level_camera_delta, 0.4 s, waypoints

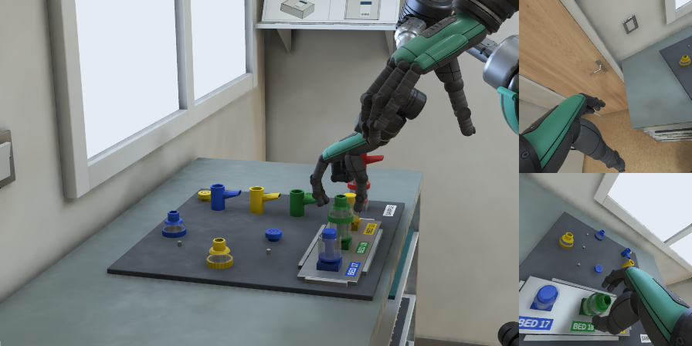R 136 450 1363, 0 100 0, -83 0 56, 55, tips 15 12 125, 24 82 125, 6 82 125, -10 40 66, -21 39 60. L 184 217 926, 1 100 0, 99 -1 11, 96, tips 15 12 123, 21 -106 124, 4 -106 125, -13 -107 122, -28 -104 102. Base. Camera 553, 0 28 96, 100 2 0

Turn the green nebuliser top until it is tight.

R500519500501405500491t500505500i500495500m501495500r500500500l500501500 L500500500500500500500 B500500500
